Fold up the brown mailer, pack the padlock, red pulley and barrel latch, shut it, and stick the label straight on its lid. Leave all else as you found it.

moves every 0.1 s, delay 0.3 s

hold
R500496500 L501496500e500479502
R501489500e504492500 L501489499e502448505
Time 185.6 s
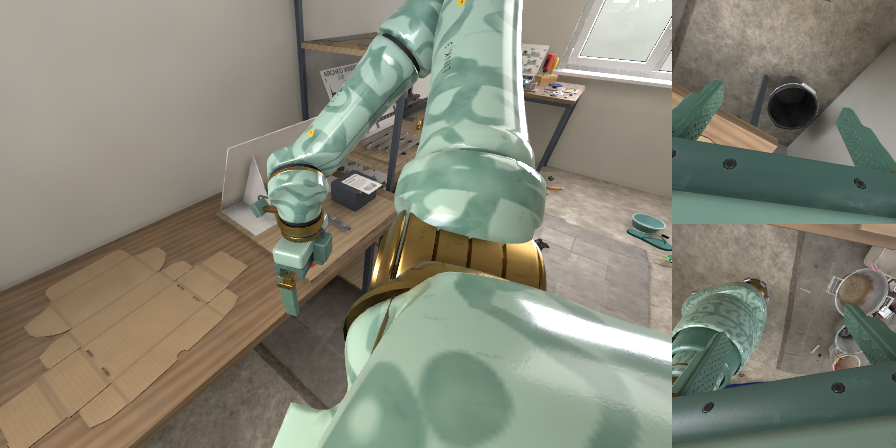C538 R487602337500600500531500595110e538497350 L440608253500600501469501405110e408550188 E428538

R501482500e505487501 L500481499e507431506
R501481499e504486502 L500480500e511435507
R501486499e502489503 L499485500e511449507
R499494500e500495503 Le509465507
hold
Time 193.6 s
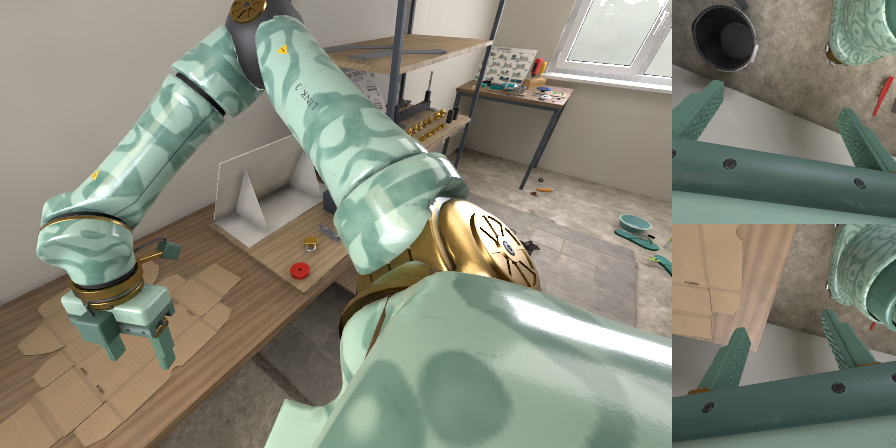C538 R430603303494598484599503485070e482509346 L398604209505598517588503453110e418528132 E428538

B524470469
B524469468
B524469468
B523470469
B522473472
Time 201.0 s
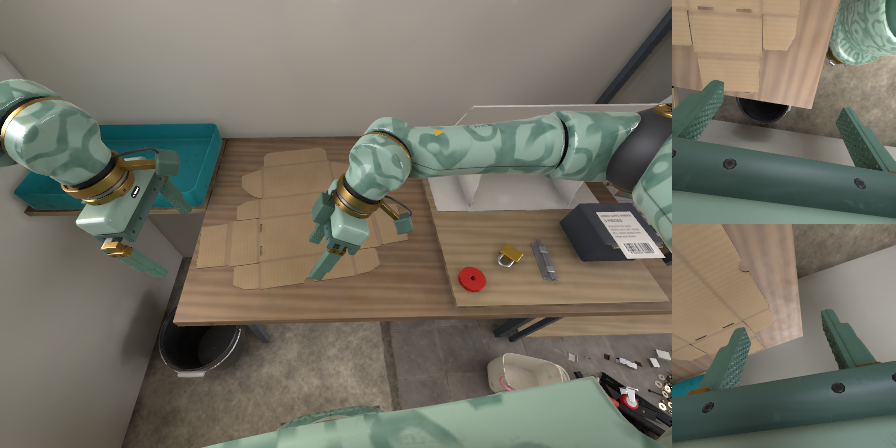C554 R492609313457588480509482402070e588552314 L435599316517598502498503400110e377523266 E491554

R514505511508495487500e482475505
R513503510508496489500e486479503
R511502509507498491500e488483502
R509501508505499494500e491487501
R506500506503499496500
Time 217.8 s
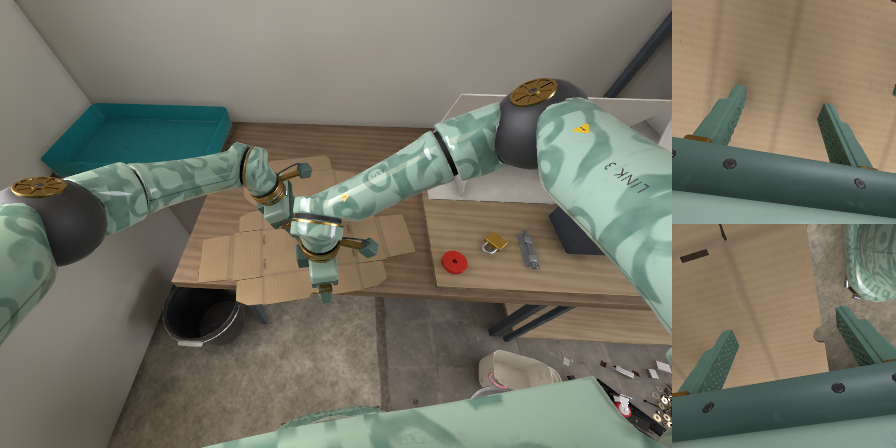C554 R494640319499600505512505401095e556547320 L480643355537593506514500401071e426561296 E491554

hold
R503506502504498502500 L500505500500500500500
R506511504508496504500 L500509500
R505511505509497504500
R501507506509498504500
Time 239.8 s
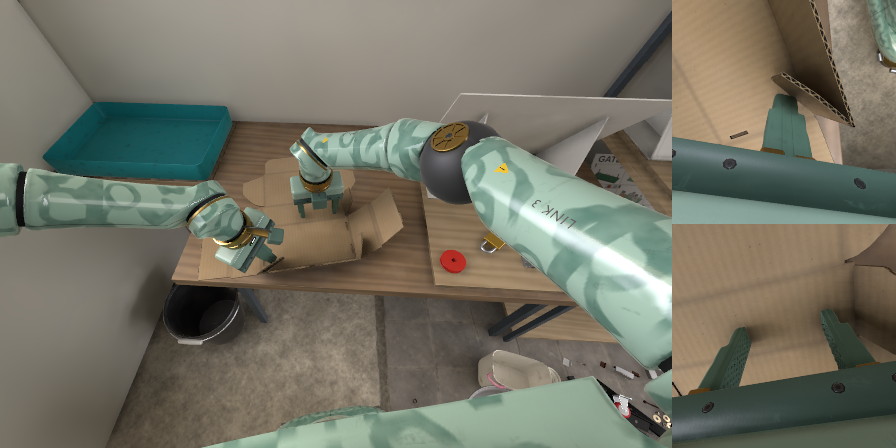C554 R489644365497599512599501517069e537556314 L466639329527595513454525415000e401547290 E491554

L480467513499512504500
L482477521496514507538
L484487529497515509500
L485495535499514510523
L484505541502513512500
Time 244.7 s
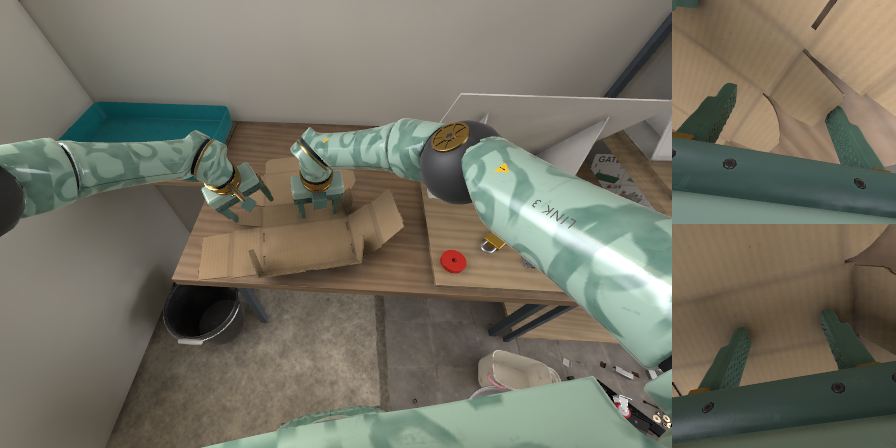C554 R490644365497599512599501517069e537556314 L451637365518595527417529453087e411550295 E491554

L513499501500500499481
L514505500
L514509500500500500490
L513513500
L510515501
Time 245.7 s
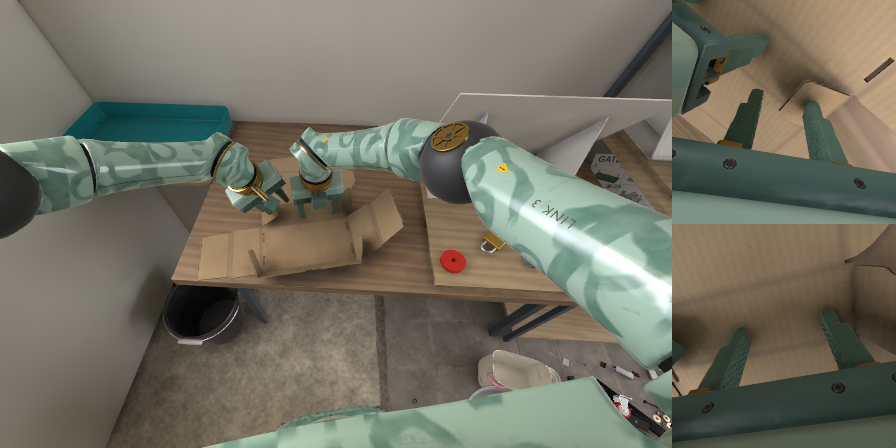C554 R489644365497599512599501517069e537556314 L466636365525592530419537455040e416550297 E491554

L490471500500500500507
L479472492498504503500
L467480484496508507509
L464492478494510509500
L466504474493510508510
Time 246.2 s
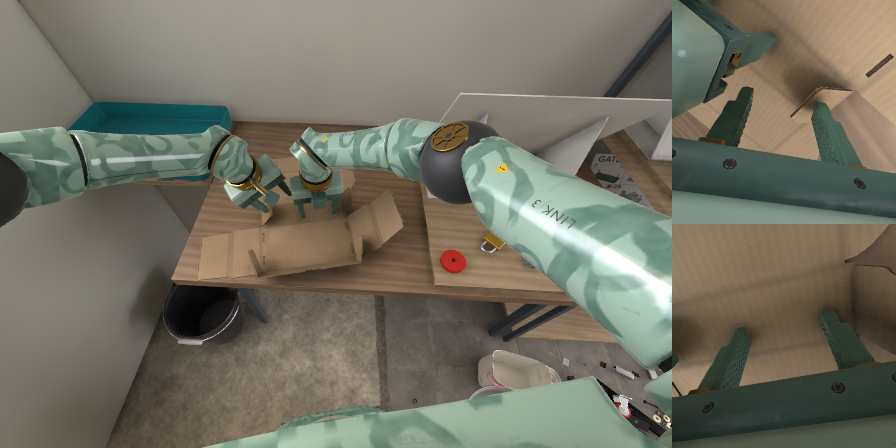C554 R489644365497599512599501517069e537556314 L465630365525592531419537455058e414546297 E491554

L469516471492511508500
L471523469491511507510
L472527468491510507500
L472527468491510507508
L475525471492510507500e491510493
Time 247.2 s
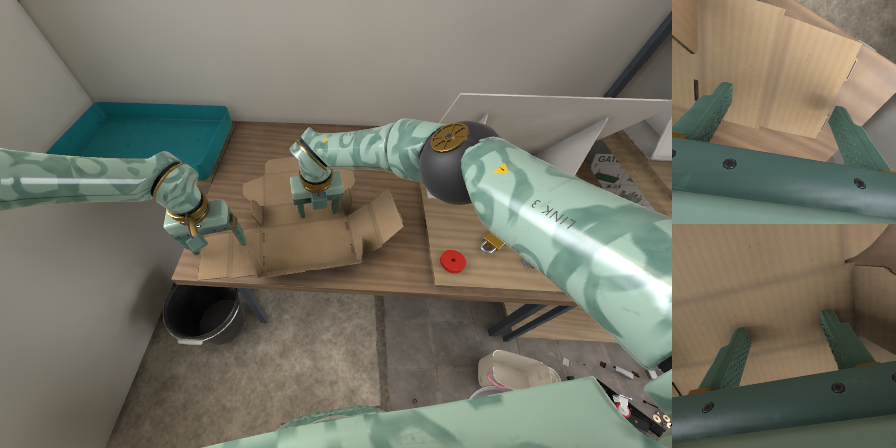C554 R489644365497599512599501517069e537556314 L435640337506600502402506482095e398543289 E491554

hold
L503502502
L506501502
L507501502500500499500
L505500502500500499497
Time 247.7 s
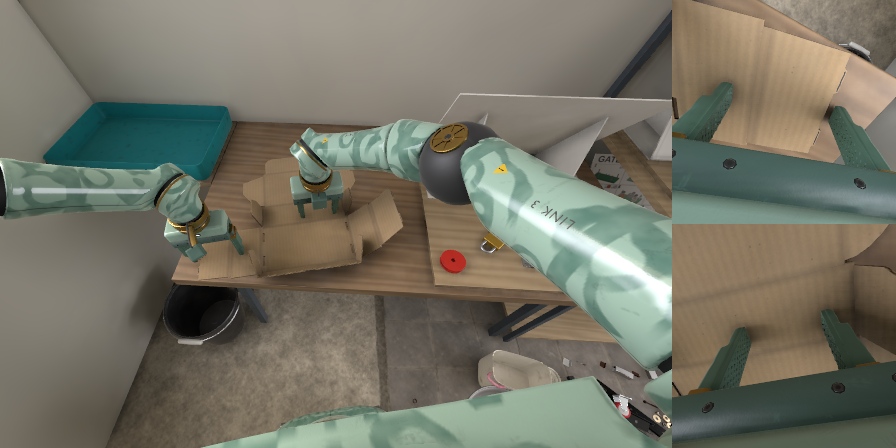C554 R489644365497599512599501517069e536556314 L434644335504600501401504484094e398545289 E491554

L503498502
L503494502
L504491502
L505488502
L508485503
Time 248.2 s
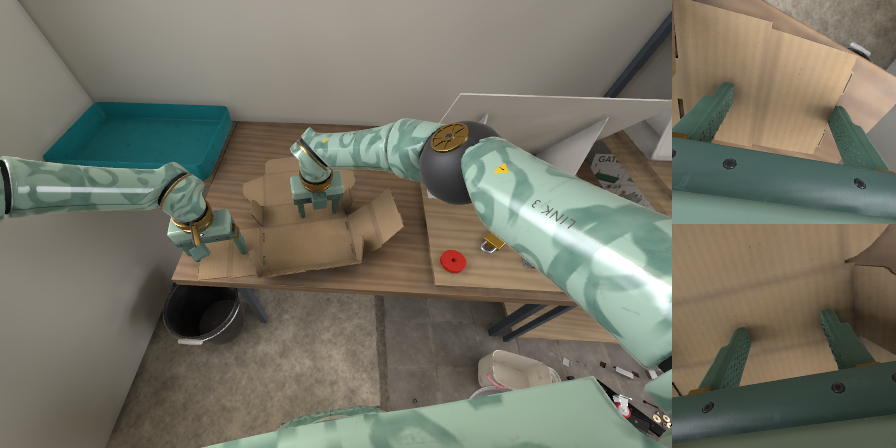C554 R489644365497599512599501517069e537556314 L436644335504600501401504483093e400545290 E491554

L511482503
L513481504
L514483504
L511490503
hold
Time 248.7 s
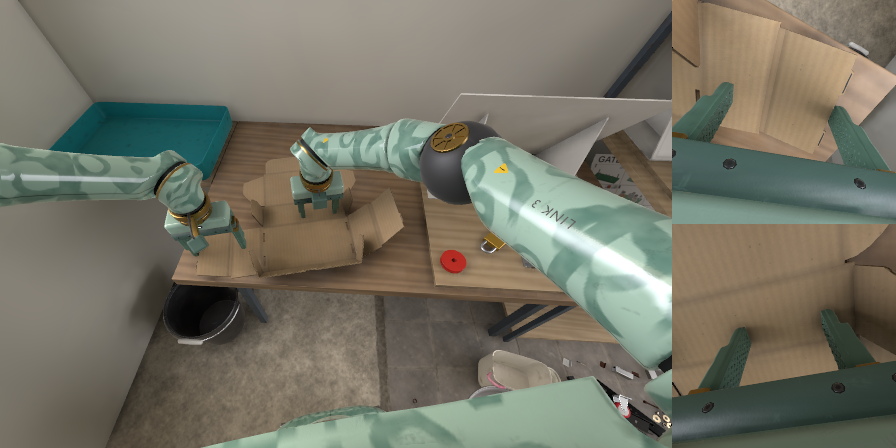C554 R489644365497599512599501517069e537556314 L437637336504600501402504483093e399540290 E491554

hold
hold
hold
hold
L489514500500500496503
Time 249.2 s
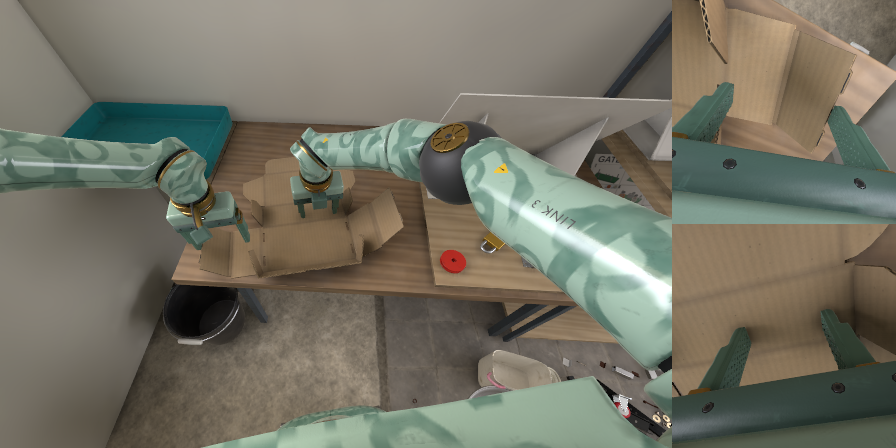C554 R489644365497599512599501517069e537556314 L440632336504600501401504483093e400537290 E491554

L478527498501500493500
L483529498501500494500
L495521500501500497500
L504510502501500497500
L507500503501500495500
L507489502501500491500
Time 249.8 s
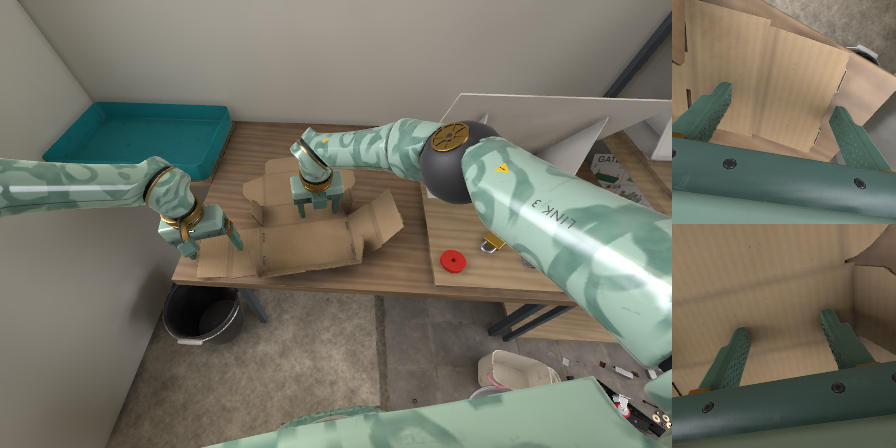C554 R489644365497599512599501517069e537556314 L435641335510599501402511484096e396543287 E491554

L507481502502500487500
L512476503502500484500
L517477503502500484483
L518486504502500487500
L516496504501500491481
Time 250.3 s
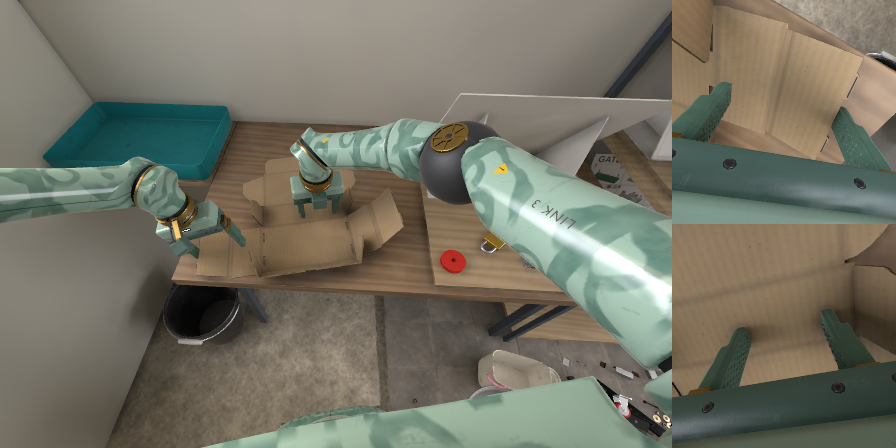C554 R489644365497599512599501517069e537556314 L438637336526597504405526484097e392545283 E491554

L512493503501500494500
L511484503501500496488
L513479503500500500500
L517478504499500503491
L522481505499500504500
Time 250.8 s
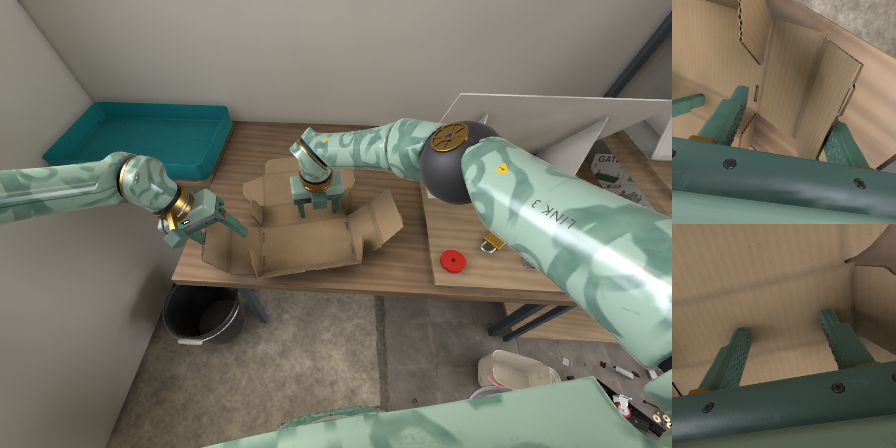C554 R489644365497599512599501517069e537556314 L445629337542590507411543485055e388547280 E491554

L526484506499500505500
L529490506499500505500
L531494507499500504500
L530500507499500503500
L526502506500500503497
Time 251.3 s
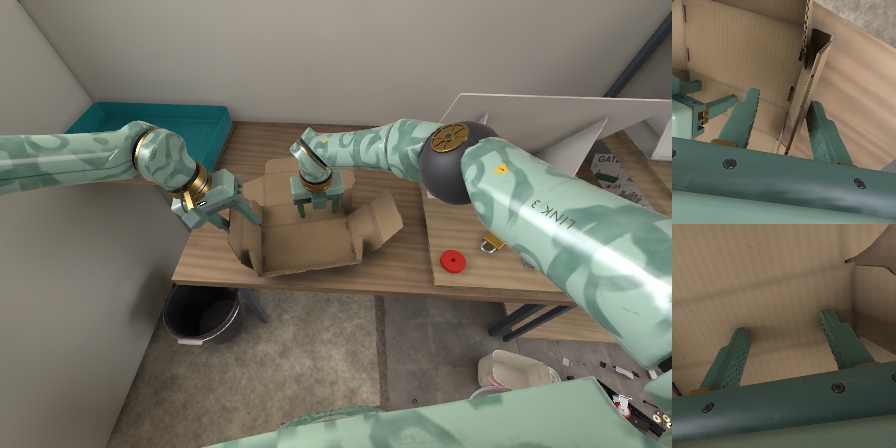C554 R489644365497599512599501517069e537556314 L456619339537593506408537485046e392540285 E491554

L514502503
L500497501500500500510
L486488499499500502504e493486496
L477480497499500504493
L473475496499500505500
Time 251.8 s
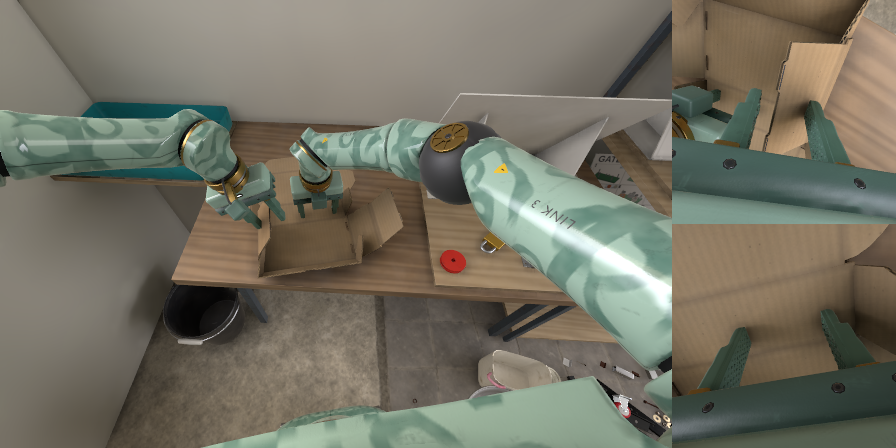C554 R489644365497599512599501517069e536556314 L468619341531595506407532485046e403538292 E491554

R501508499 L473478499499500506496
R501501499 L480491516501500508500
R501493497500500499521 L488506533504500510493
R502490485 L492513541505499512500
R503490471500501500516 L493514541506499512497
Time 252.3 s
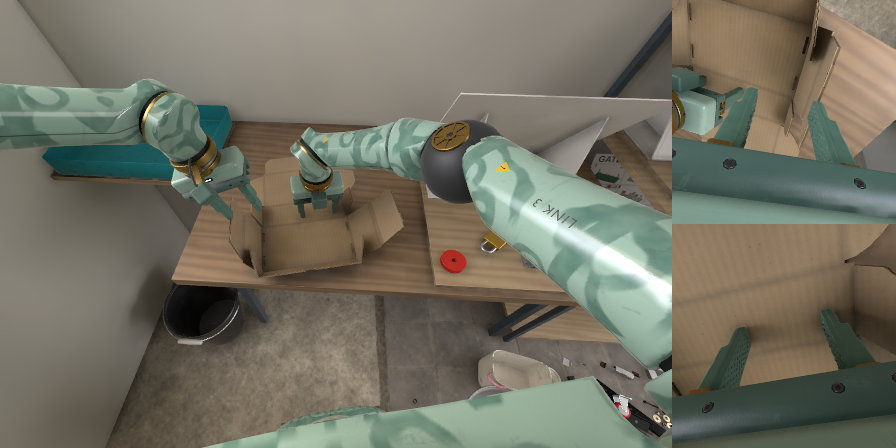C554 R489643365497599512599501517069e537556314 L456608340523597505404524484046e398528288 E491554

R504497463 L494516537506500510500
R505503464 L496519531505500509500
R503508477 L499526520
R501510492 L502529509502500503500
R500513498 L502521503
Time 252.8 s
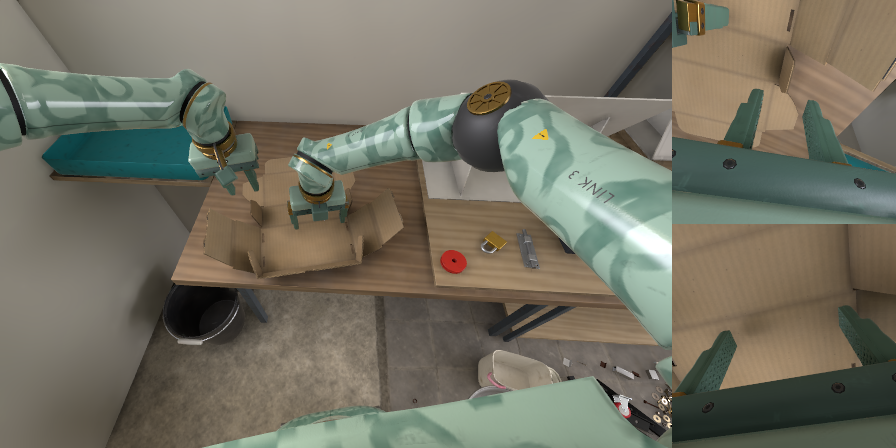C554 R491641352498599512599500516100e545547318 L452615359505599513401507485040e412531296 E491554

R500512499
R501512499
hold
hold
hold
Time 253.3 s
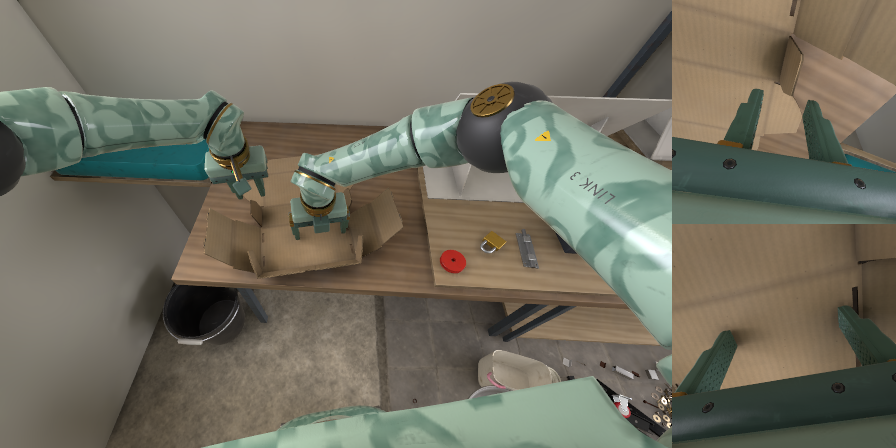C554 R491644350497599512599501516099e546548319 L453624364501599516401503485040e420539299 E491554

hold
hold
hold
L499501502
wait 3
L499512500
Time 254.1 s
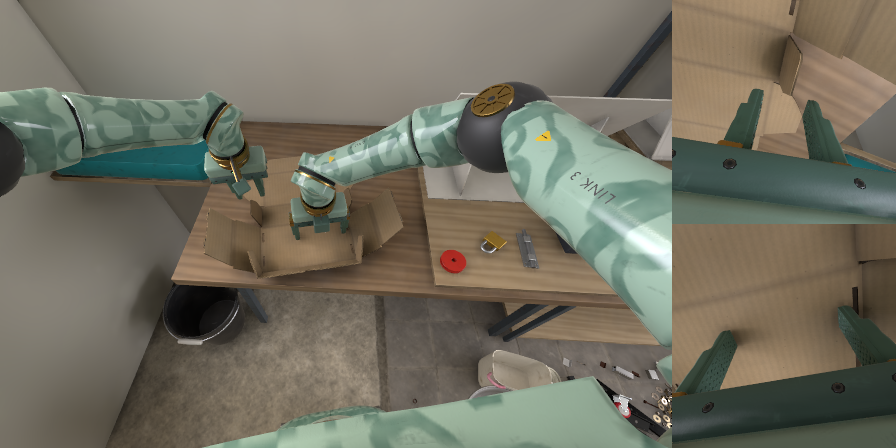C554 R491643349497599512599501516099e546548318 L452625364501599516401503485040e420539299 E491554

L498522499
L499522500
L502514501500500500492
L504507502
L505503502
hold
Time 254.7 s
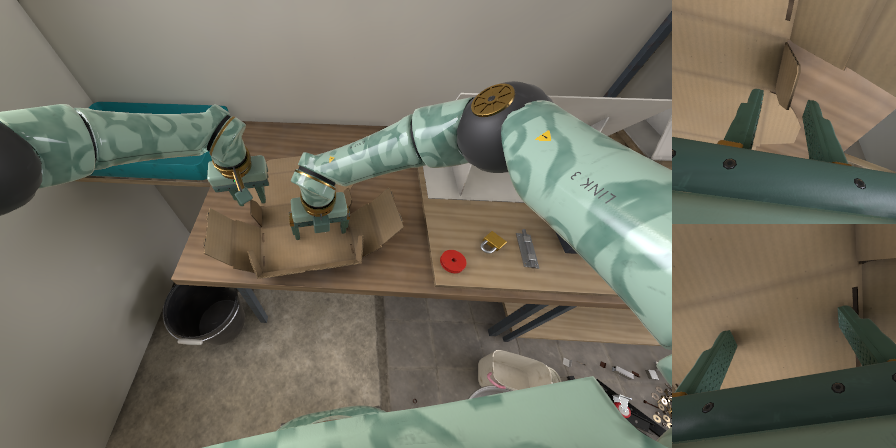C554 R491643349497599512599501516099e546548318 L452631364501599516401503484040e421544299 E491554

hold
L500501501500500500468
hold
hold
L499501501500500500500
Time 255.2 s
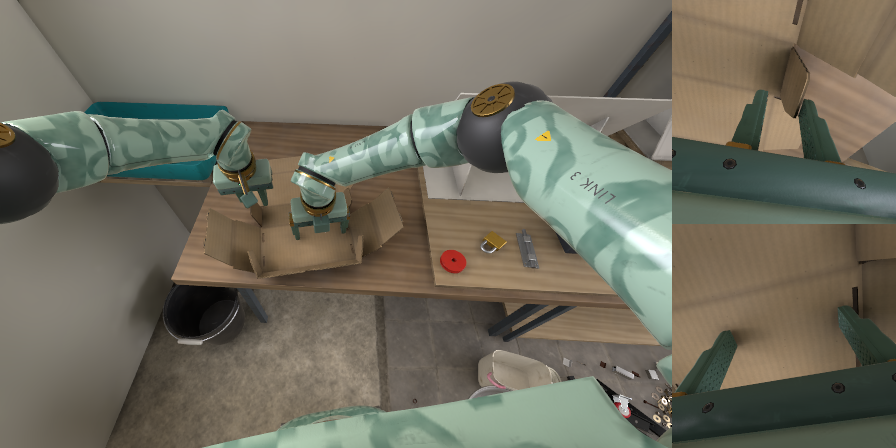C554 R491643349497599512599501516099e546548318 L454633364501599516401503484032e423545299 E491554

hold
hold
L500498497501500500506
L502495491
L503492483501500501500
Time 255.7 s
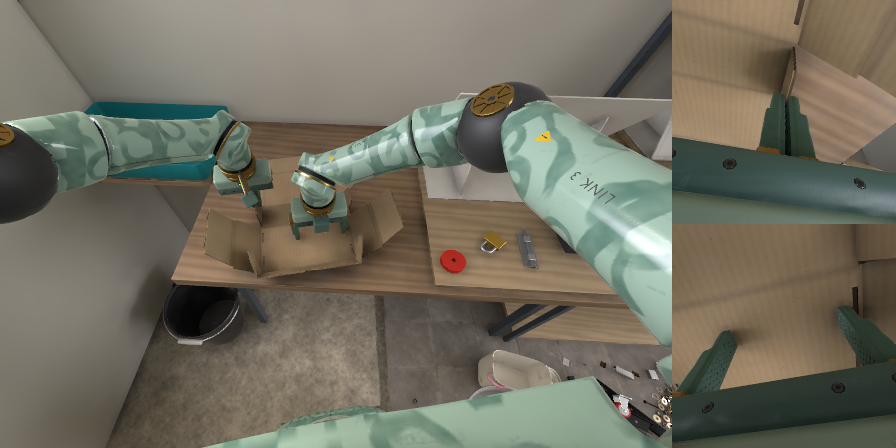C554 R491643349497599512599501516099e546548318 L454633364501599516401504484002e422545299 E491554

L504492477501500501506
L504495473501501500500
L505500471501501500500
L505505471501500500500
R501512500 L506511471501500500500e489502495
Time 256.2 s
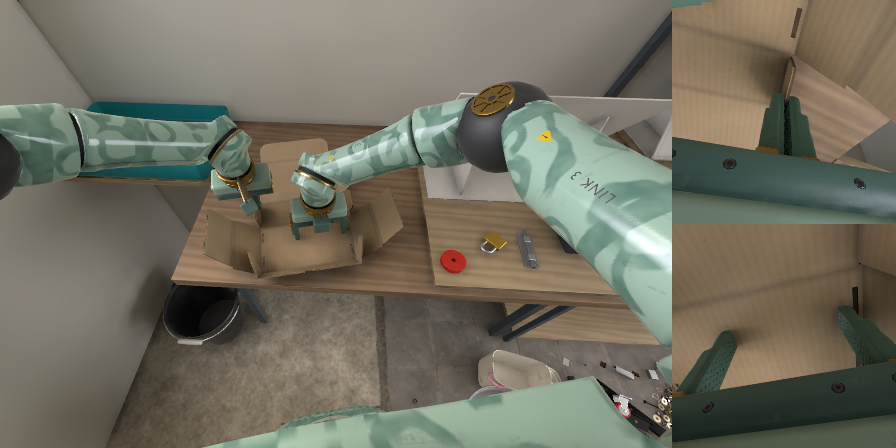C554 R491643349497599512599501517099e546548318 L455630358500598521401503484003e417540298 E491554

L504514476501500500500e491508496
L503516481
L502515488500499500500
L502513492
hold
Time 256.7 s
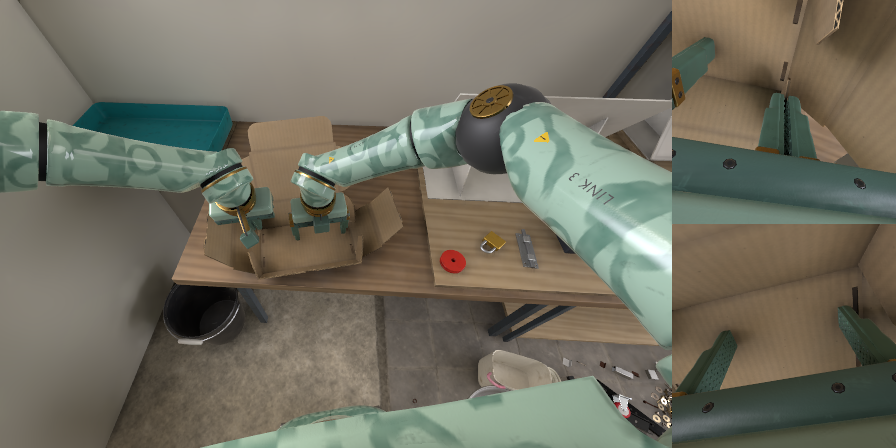C554 R491644350497599512599501517099e546548319 L457632346499596527401503485003e411537296 E491554

L500506498499500499500
L500505500
hold
hold
L500508497
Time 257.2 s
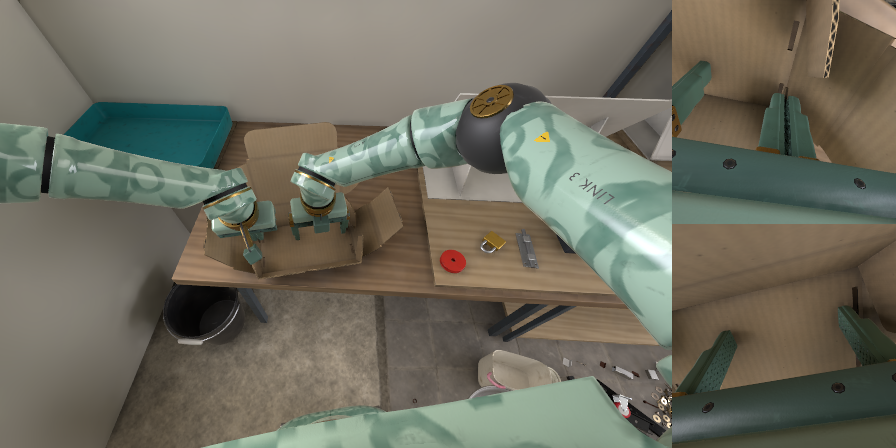C554 R491644349497599512599501517099e546548318 L457635342498596528401503485002e410539296 E491554

L500511494500499499500
L500512494
L500510497
hold
L500506500
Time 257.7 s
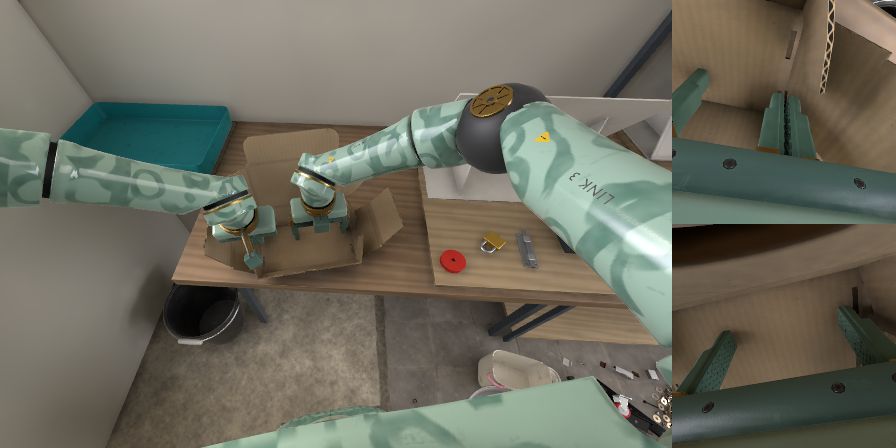C554 R491644349497599512599501517099e546548318 L458637340498596529401503484003e410540296 E491554

hold
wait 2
R502492499500502499500
R503472498499506500495
R506461495497516501500
R510466487494526502495
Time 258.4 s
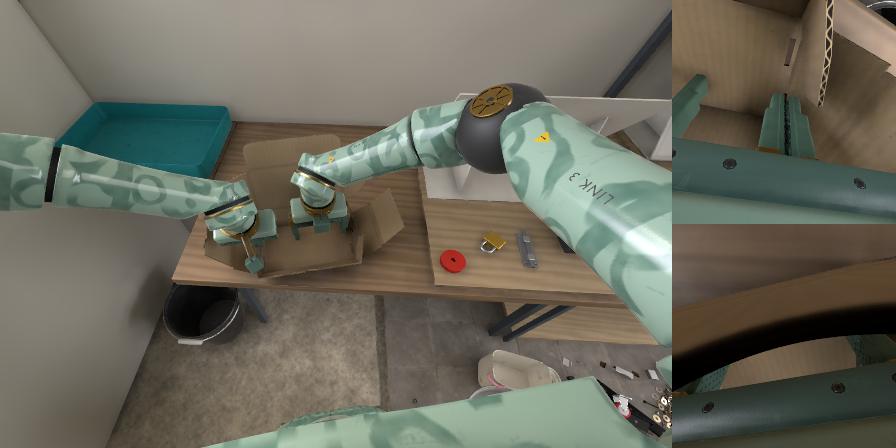C554 R491644350497599512599501517099e546548319 L458638340498596529401503484002e410541296 E491554

R512471484493531503500
R512473484493534504500
R513477486493535504500
R515483488493535505500e527489500
R516493493495535506500
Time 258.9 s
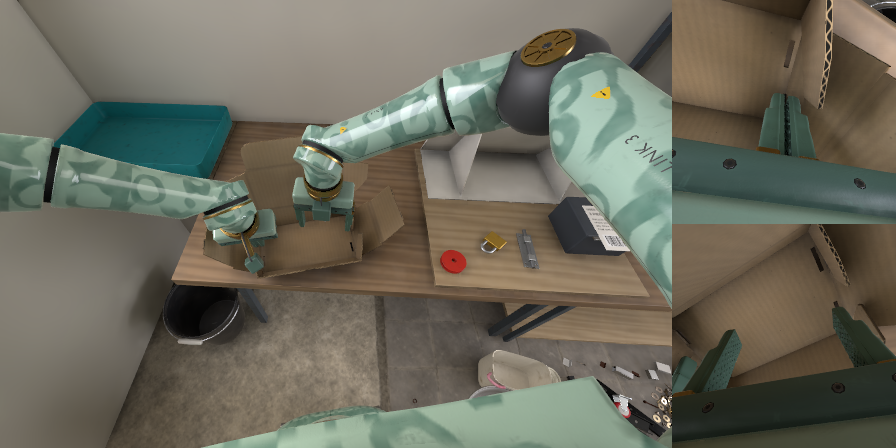C554 R495628344498600506599503484089e554536320 L458638339499596529401504484002e410541295 E491554

R518501497496535507507
R518505498496535507500 L500504499499500500500
R518506498497534507504
R518506499497534507500
R517506499497532507500
